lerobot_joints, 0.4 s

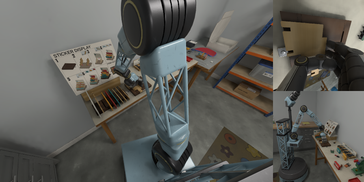R joints -27 18 -14 122 -36 42 110, 615 18 892, 18 -44 -88, 33 -82 47, 0, tips 0 27 130, 30 31 178, 0 30 178, -30 30 178. Torso joints 359. Base. Camera 16 183 1509, 65 -18 -74, -27 -96 0
{"j1.pos": -27.3, "j2.pos": 18.3, "j3.pos": -13.7, "j4.pos": 121.9, "j5.pos": -36.5, "j6.pos": 42.4, "j7.pos": 110.0, "grip.pos": 0, "thumb_x.pos": 0.0, "thumb_y.pos": 26.9, "thumb_z.pos": 130.1, "index_x.pos": 30.3, "index_y.pos": 30.6, "index_z.pos": 177.9, "middle_x.pos": 0.0, "middle_y.pos": 30.4, "middle_z.pos": 177.9, "ring_x.pos": -30.3, "ring_y.pos": 30.4, "ring_z.pos": 177.8, "t1.pos": 358.7, "forward.pos": 0.0, "left.pos": 0.0, "turn_left.pos": 0.0}

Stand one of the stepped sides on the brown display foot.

{"j1.pos": -27.3, "j2.pos": 17.5, "j3.pos": -11.1, "j4.pos": 122.5, "j5.pos": -36.9, "j6.pos": 44.0, "j7.pos": 112.3, "grip.pos": 0, "thumb_x.pos": 0.0, "thumb_y.pos": 26.9, "thumb_z.pos": 130.9, "index_x.pos": 30.3, "index_y.pos": 30.1, "index_z.pos": 177.9, "middle_x.pos": 0.0, "middle_y.pos": 30.2, "middle_z.pos": 177.9, "ring_x.pos": -30.3, "ring_y.pos": 30.2, "ring_z.pos": 177.9, "t1.pos": 358.6, "forward.pos": 0.1, "left.pos": 0.0, "turn_left.pos": 0.0}
